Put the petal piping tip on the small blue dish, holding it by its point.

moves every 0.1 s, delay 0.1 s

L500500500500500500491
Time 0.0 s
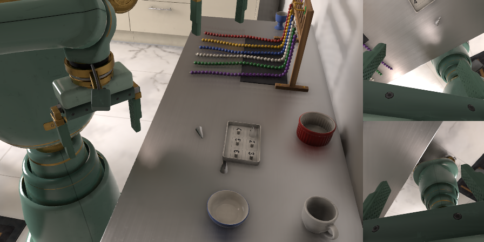C539 R467600358500600501416500445110e397546340 L521578427500600500416500445110e510519498

L501504494499503500500
L502510485497508500482
L504516478496512500500
L505520476494515501490
R499499501 L504522477493516501500
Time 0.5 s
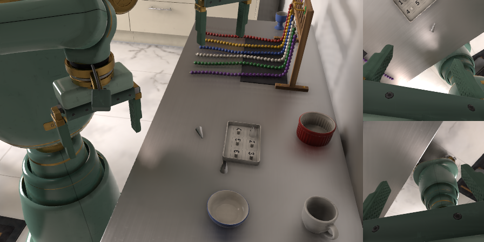C539 R467600358500600501416500445110e397546340 L523583420499600496410498457080e514521494

L504521480493517500491
L504520481493517500500
L504520482493517500491
L504520483493517500500
L503520484493517500492
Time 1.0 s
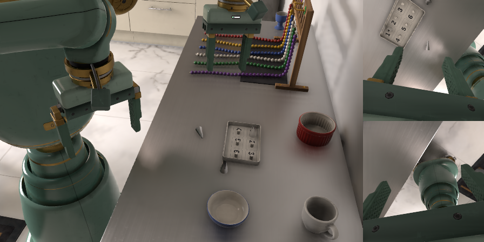C539 R467600358500600501416500445110e397546340 L525595409495599485401493489062e523532489

L503519485493517500500
L503519485493517501491
L503520485493517501500
L503521485493517500491
L502521485493517500500
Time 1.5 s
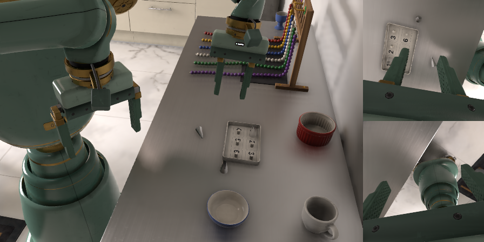C539 R467600358500600501416500445110e397546340 L527607400487596477403492522036e529541485

L502521486493517500492
L502522485493517500500
L501524484493517500500
L500526484493516501500
L499529484494516501500
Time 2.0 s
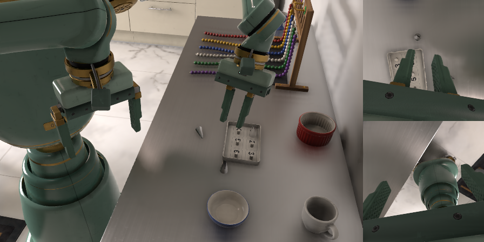C539 R467600358500600501416500445110e397546340 L528620392477593471415496553028e533548478

L498527487494514500500
L497522490495511500500
L497514494497507500500
hold
hold
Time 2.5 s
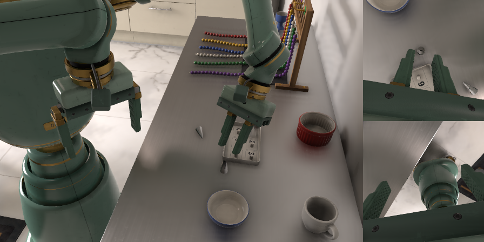C539 R467600358500600501416500445110e397546340 L527632386470591470428499570028e535555469

hold
hold
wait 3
L499504500500499500497
L499510500500499500496
L498513499500499500497
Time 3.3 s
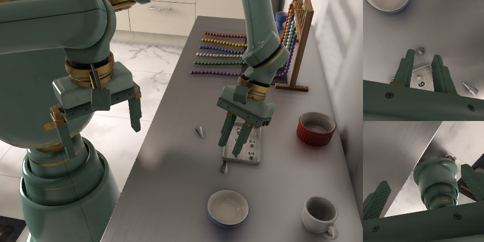C539 R467600358500600501416500445110e397546340 L527632386471591469428500569025e535555469

L498514498e500500494
L497513498500499499500
L497510497
L497507498
L498505498
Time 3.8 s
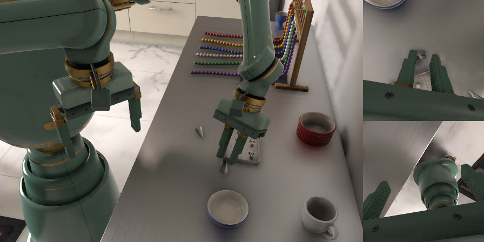C539 R467600358500600501416500445110e397546340 L526640385472591469427500568022e535556466

hold
hold
L499499501500500500497
L499499501500500500496
L500499500500500500497
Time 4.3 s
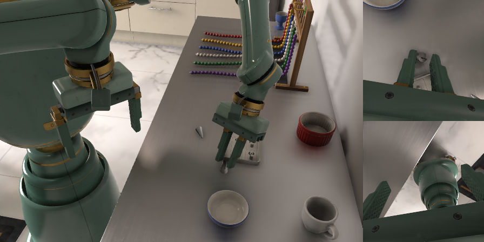C539 R467600358500600501416500445110e397546340 L525641384472591469426500568019e535557465

hold
L500500501500500500497
hold
L499500500500500500497
L499499500
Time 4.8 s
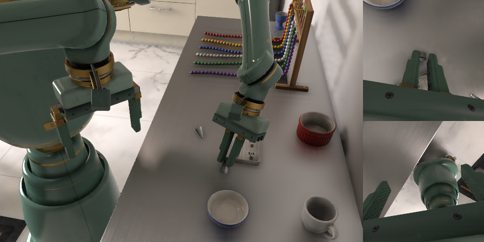C539 R467600358500600501416500445110e397546340 L526641385472591469426500568013e535557465

hold
hold
L500490500
L500480500499499500500
L499472495500494500500
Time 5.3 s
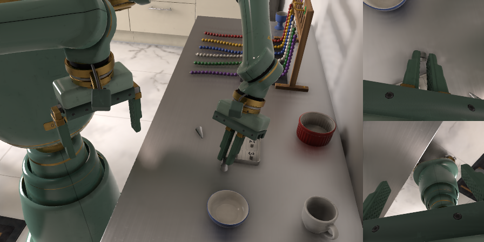C539 R467600358500600501416500445110e397546340 L526638384472591469426500568012e535556465

L498470489500490500500
L497477478500487500500
L498487469500485501500
L498494464500483501500
L497499463500483500500
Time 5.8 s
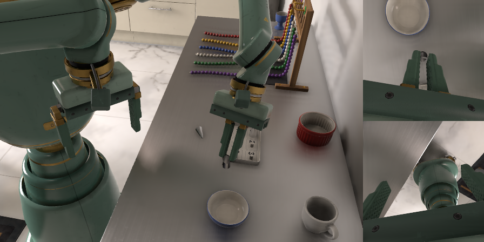C539 R467600358500600501416500445110e397546340 L525627373479591463413500549012e532548461

L496501463500484500500
L497502464499485500500e489497465
L498505472499488500500e494506475
L499508483500493500500
L500506493499497500500
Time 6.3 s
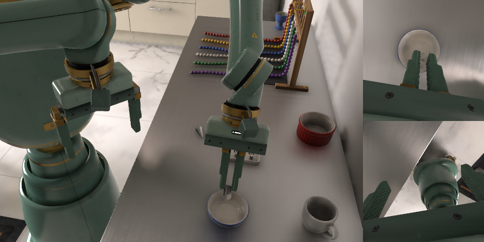C539 R467600358500600501416500445110e397546340 L524629354490591459403499523012e527546441

L499502498
hold
hold
L501505500
L502510500
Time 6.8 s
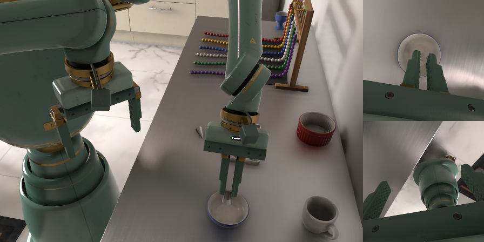C539 R467600358500600501416500445110e397546340 L524630354490590458403500522012e527546441

L502513500
L501514500
L500513500
L500510500
L500507500
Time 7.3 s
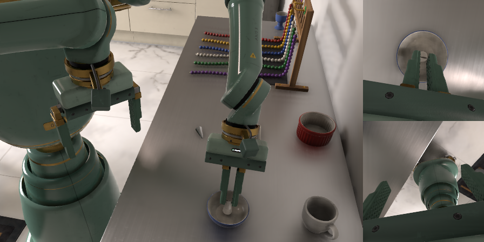C539 R467600358500600501416500445110e397546340 L524637353490590458403500523012e527551439

L500505501
hold
hold
L500500500501500500509
hold
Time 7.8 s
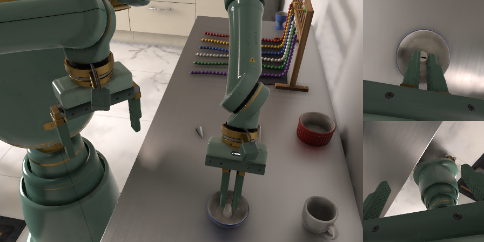C539 R467600358500600501416500445110e397546340 L525639353490590458403500523012e527552438

hold
hold
L499493501
L499483501
L498471503500500500531
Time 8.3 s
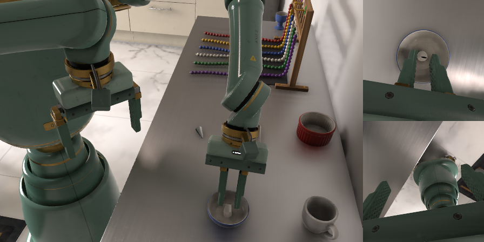C539 R467600358500600501416500445110e397546340 L525637354490591459403500523021e527551438

L495461507
L493457513500500500540
L490459518500500500538e500478526
L488467520500500500540e501484526
L489477519500500500520e501489522
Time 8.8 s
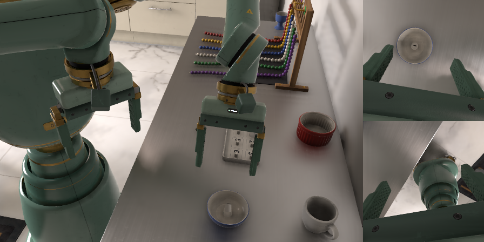C539 R467600358500600501416500445110e397546340 L520615361491590458402500522106e527538451

L492487513
L496495506
hold
hold
hold
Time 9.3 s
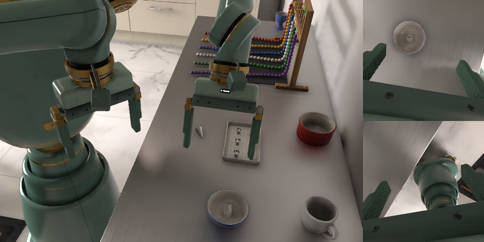C539 R467600358500600501416500445110e397546340 L518612364491590458403500522109e527536455

hold
hold
hold
hold
hold
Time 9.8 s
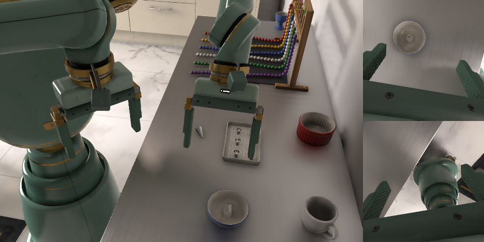C539 R467600358500600501416500445110e397546340 L518612364490590458403500522109e527536455

hold
hold
hold
hold
hold
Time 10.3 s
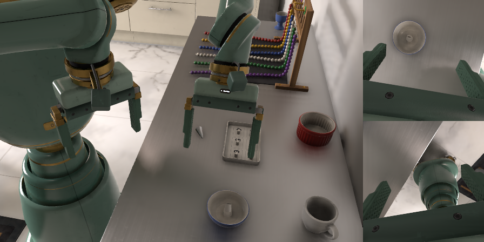C539 R467600358500600501416500445110e397546340 L518612364490590458403500522109e527536455

done
